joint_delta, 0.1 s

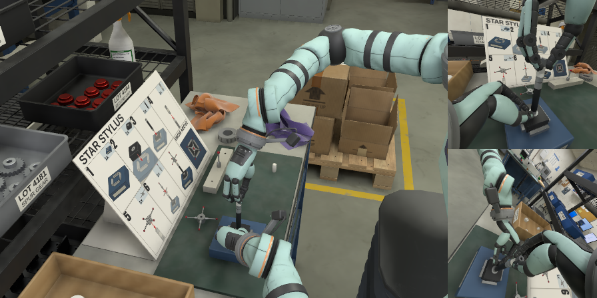R joints 75 45 -74 102 91 -56 23, 454 -15 1020, -1 -2 -100, 41 91 -2, 3, tips 13 32 104, 20 47 105, 5 49 105. L joints 33 37 -54 104 32 -42 101, 455 6 928, 1 -75 -67, -100 -1 0, 0, tips 15 -32 105, 14 -46 105, 5 -37 61. Torso joints 341. Base. Camera 285 649 1649, 24 -77 -59, -96 -28 -2

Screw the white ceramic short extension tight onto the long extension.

R515485473573297377985497t501509497i499495498m500494497 L500499499497500500499500t498501499i500499501m500500499 B500500500
